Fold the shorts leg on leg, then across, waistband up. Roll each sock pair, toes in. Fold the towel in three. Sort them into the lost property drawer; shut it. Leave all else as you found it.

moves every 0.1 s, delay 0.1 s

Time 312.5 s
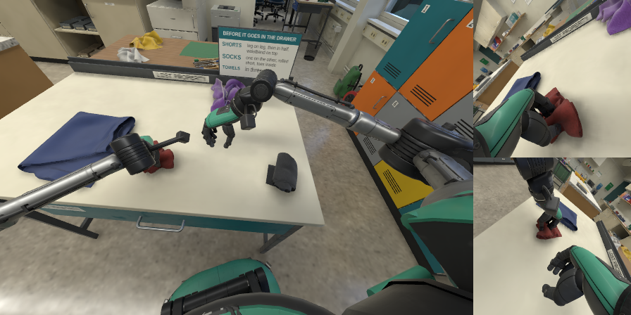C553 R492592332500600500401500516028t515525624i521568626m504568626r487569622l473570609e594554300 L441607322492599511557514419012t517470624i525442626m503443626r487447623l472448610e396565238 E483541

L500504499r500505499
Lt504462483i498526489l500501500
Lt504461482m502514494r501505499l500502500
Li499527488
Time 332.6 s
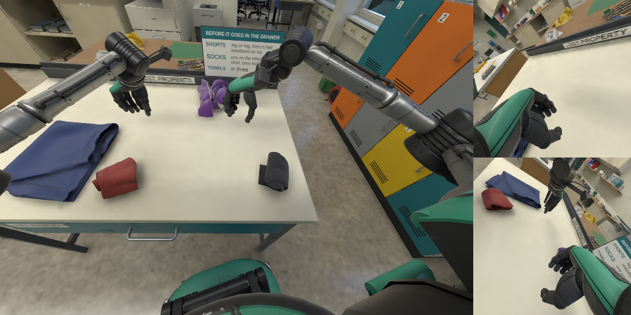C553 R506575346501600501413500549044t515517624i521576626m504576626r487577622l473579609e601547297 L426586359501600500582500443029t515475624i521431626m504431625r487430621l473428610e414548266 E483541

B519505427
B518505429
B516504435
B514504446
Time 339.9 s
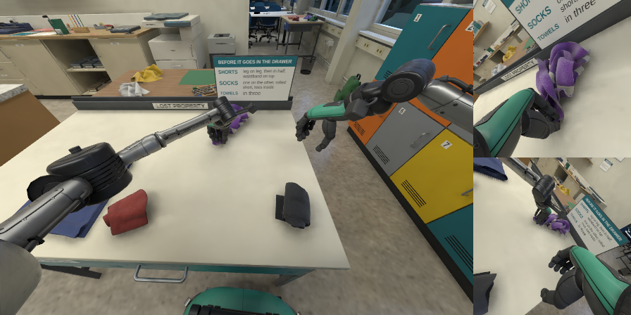C548 R552577334501600500438500579044t515517624i521576626m504576626r487577622l473579609e620549254 L483611376500600501542500409002t515464626i522448626m504448626r487450622l472450609e433561292 E506536

Lt502480494i499510497m500503498
Lt504466486i498517493m500506496
Lt505457478i497523489m501509494
hold
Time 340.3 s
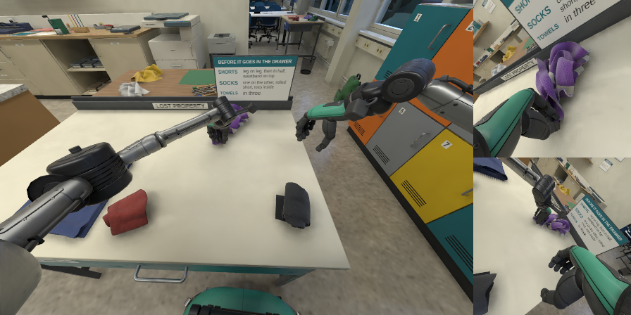C548 R552577334501600500438500579044t515517624i521576626m504576626r487577622l473579609e620549254 L483611376500600500542500409000t515463625i521448626m504449626r487453622l472451609e433561292 E506536

L499504500m501511494
Lt505459478
hold
hold
L499503500
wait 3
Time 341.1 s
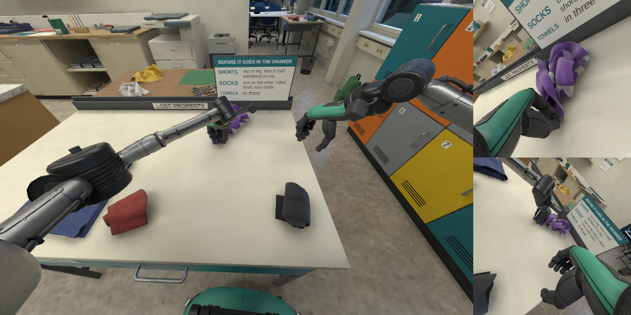C548 R552577334501600500438500579044t515517624i521576626m504576626r487577622l473579609e620549254 L483610376500600500542500409000t515462625i522448626m505448626r487453622l472451609e433561292 E506536

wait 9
L500500500
L500499500
L500496499
L500492498
L500489497500501500500
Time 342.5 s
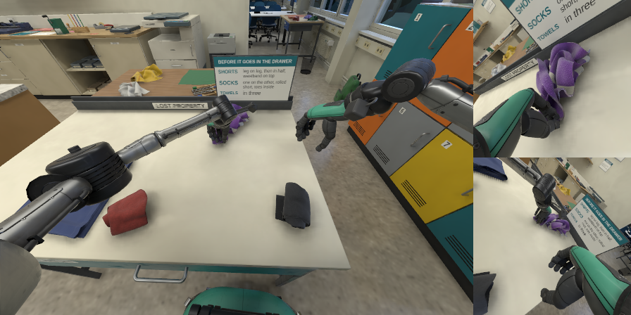C548 R552577334501600500438500579044t515517624i521576626m504576626r487577622l473579609e620549254 L483609375500600500542500409000t515461625i522448626m505448626r487453622l472451609e433560292 E506536

L500488496
L499488496500502501500
L499488495500504500500
L498488493500504500500
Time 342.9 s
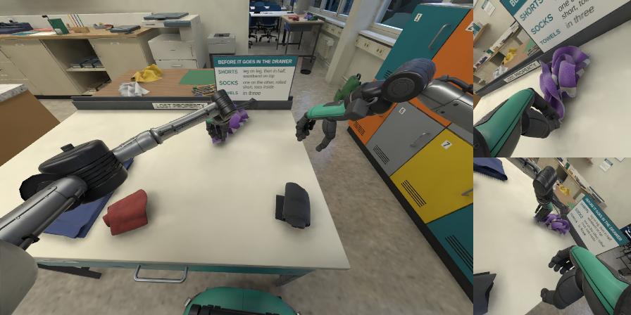C548 R552577334501600500438500579044t515517624i521576626m504576626r487577622l473579609e620549254 L483605374499600500539500408000t515461625i522448626m505448626r487453622l472451609e431559292 E506536

L498489492500504500500
L498490492499504500500
L498492493499504500500
L498494494500503500500
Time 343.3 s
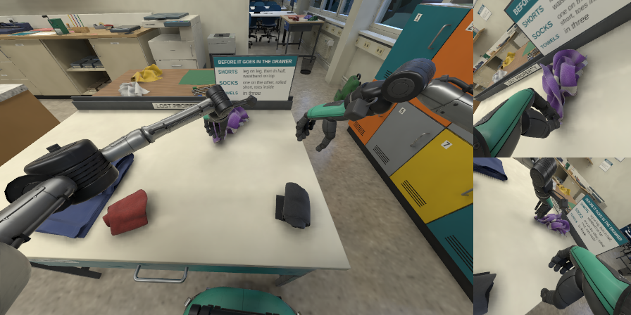C548 R552577334501600500438500579044t515517624i521576626m504576626r487577622l473579609e620549254 L482600371500600500533500406000t516461625i522448626m505448626r487453622l472451609e426558291 E506536

L499496496
L500498497
hold
hold
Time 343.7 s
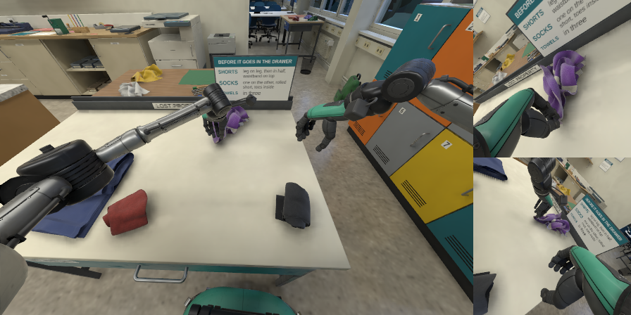C548 R552577334501600500438500579044t515517624i521576626m504576626r487577622l473579609e620549254 L482599369500600500532500405000t516461625i522448626m505448626r487453622l472451609e425558290 E506536

hold
L499499498500501500500
L497497495500502500500
L495496491500504500500
L494495488499505500500
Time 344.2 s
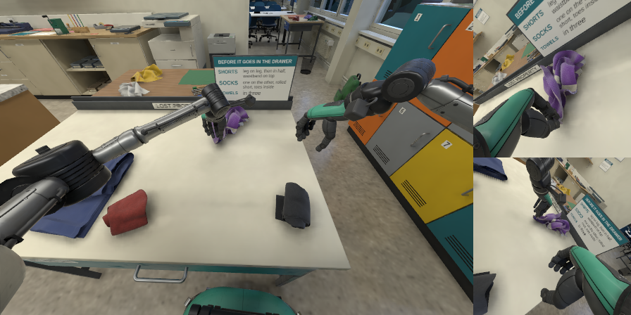C548 R552577334501600500438500579044t515517624i521576626m504576626r487577622l473579609e620549254 L481598368500600500530500405000t516461625i522448626m505448626r487453622l472451609e424558290 E506536

L493494485499505500500
L492493483500505500500
L491493482500506500500e479496492
L491493482500506500500e480495491
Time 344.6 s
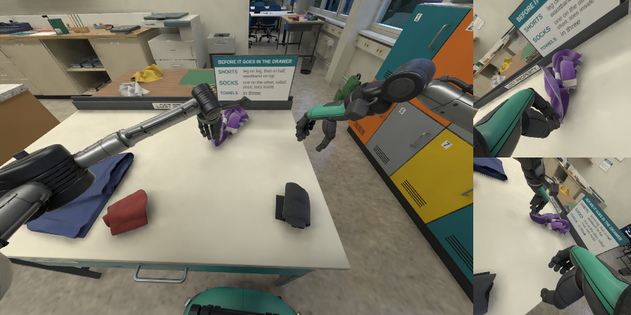C548 R552577334500600500438500579044t515517624i521576626m504576626r487577622l473579609e620549254 L478595361500600500522500402000t516461625i522448626m505448626r487453622l472451609e415558286 E506536

L492493483499506500500e481496491
L492494482499506500500
L491495482499506500500
L491494483500506500500
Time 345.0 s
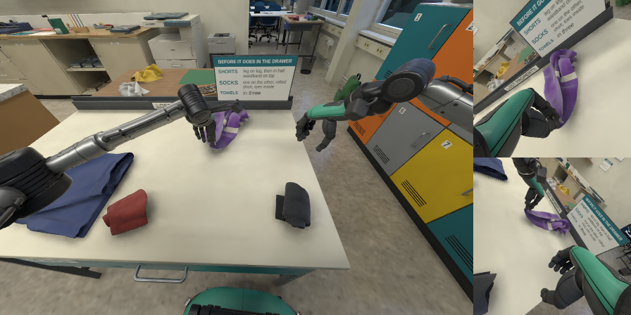C548 R551577334500600500438500579044t515517624i521576626m504576626r487577622l473579609e620549254 L475593353500600500513500401000t516461625i522448626m505449626r487453622l472451609e407556282 E506536

L491494483500507500500
L491494482499507500500t505468481
L491495482499507499500
L491495482500507499500t506471482
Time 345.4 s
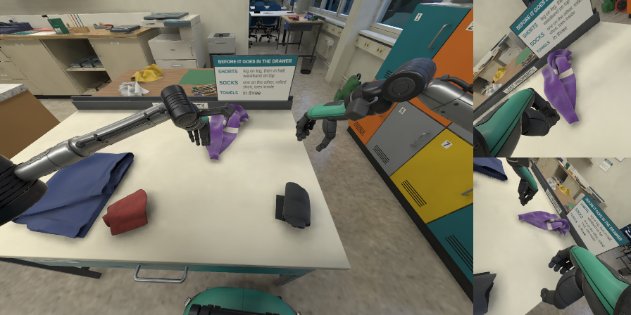C548 R552577334500600500438500579044t515517624i521576626m504576626r487577622l473579609e620549254 L471591346500600500504500400000t514451622i522450625m505451624r487453622l472451609e400555276 E506536

L491495482500508500500t503484492i498512494m499505498r500496500l500499500
L491494482500508500500t503483492l500496500
L491495482499509500500t504482491i497512494
L491496483499509500500t504479489i496513494m501506497
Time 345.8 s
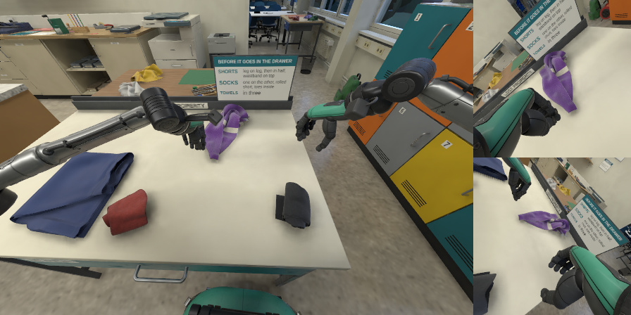C548 R552577334500600500438500579044t515517624i521576626m504576626r487577622l473579609e620549254 L468589339500600500492500400000t514451622i523451625m503451624r487450622l472448609e393553270 E506536

L491496483500509500500t503484492i497511496m501505498
L491495482500508500500t502490495i497507497m500503499
L491495482500508500500t500499499i497502499m500501500
L491496482499508500500t500506501i499498500m500498501
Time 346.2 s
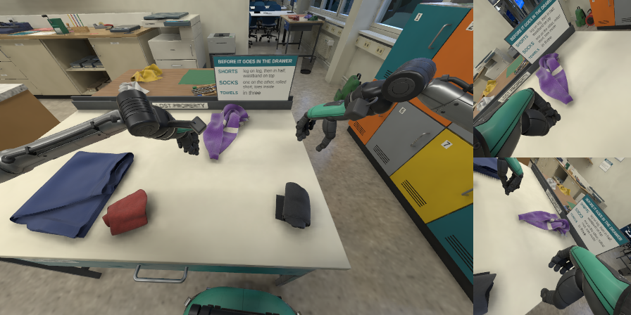C548 R552577334500600500438500579044t515517624i521576626m504576626r487577622l473579609e620549254 L465587332500600500481500402000t513451622i523451625m503451625r487449622l472447609e389551264 E506536

L491496482499509500500t500505501m500498501
L491496482500509499500t500503500
L491496482500509499500t500501500
L491496482499508500500i501498501m499498501
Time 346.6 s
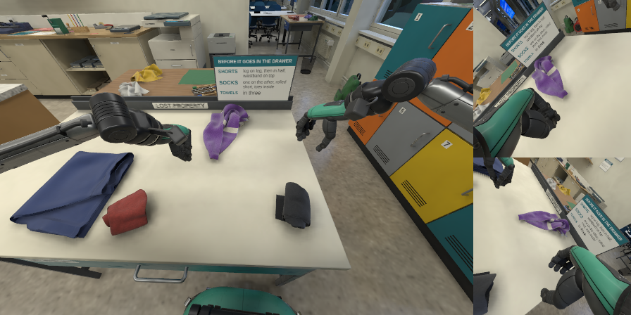C548 R552577334500600500438500579044t515517624i521576626m504576626r487577622l473579609e620549254 L461586324500600500467500406000t513454622i523451625m503451625r487449622l472447609e382545253 E506536

L492496484499508500500
L493497486500507500500t499502500
L494498489500505500500
L496499492500503500500
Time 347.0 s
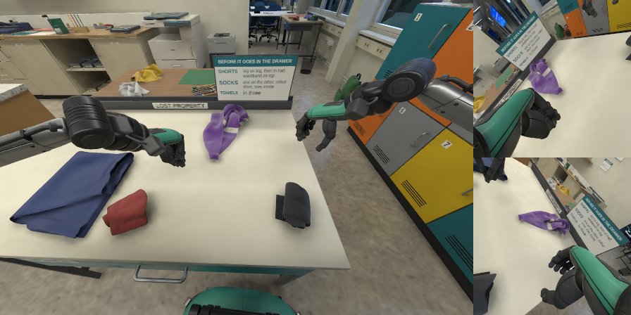C548 R552577334500600500438500579044t515517624i521576626m504576626r487577622l473579609e620549254 L458584318500600500458500409000t513454621i524450626m503450625r487449622l472447609e378541246 E506536

Lt499502500
hold
hold
L501500503t499504501i501497501m500497501r500498500l500498501
